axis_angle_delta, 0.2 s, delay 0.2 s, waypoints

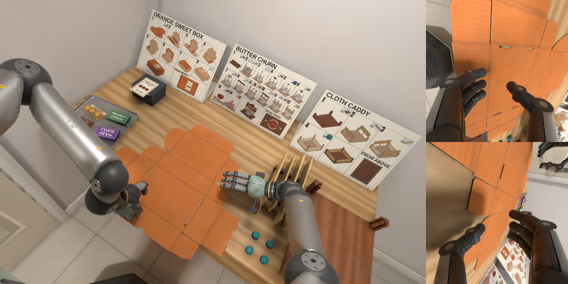R 654 -88 53, -15 86 -48, -36 40 84, 43, tips 0 -31 145, 23 30 147, 0 30 147, -23 30 147. L 413 136 66, 43 -1 -90, 90 1 43, 36, tips 0 27 144, 23 -27 146, 0 -27 146, -23 -27 146. Base. Camera 210 -106 828, 59 17 -79, 50 -85 19

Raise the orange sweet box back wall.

right position: 0.0 0.0 0.0; rotation: -0.68 -0.31 -0.66 1.1; gripper: 4.3; thumb: 0.0 -0.1 0.0; index: 0.0 0.0 0.0; middle: 0.0 0.0 0.0; ring: 0.0 0.0 0.0
left position: -2.3 -1.3 -3.6; rotation: 0.11 -0.99 -0.01 1.4; gripper: 2.3; thumb: 0.0 -0.7 0.1; index: 0.0 0.8 0.0; middle: 0.0 0.8 0.0; ring: 0.0 0.8 0.0
base: 0.0 0.0 0.0
